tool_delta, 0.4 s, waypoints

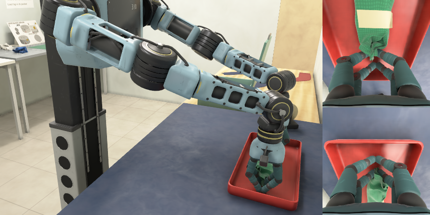R 272 463 658, 0 100 0, -91 0 42, 0, tips 19 -8 130, 19 5 131, -19 9 131, -19 -7 131. L 374 464 880, 0 100 0, -91 0 42, 2, tips 19 1 128, 19 -17 129, -19 -6 130, -19 6 130. Base. Camera 485, 0 35 94, 100 -1 0

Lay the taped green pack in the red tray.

R500500500500500500559t500469501i500533501m500530499r500468500 L500500500500500500559t500538503i500477502m500468501r500532501 B500500500
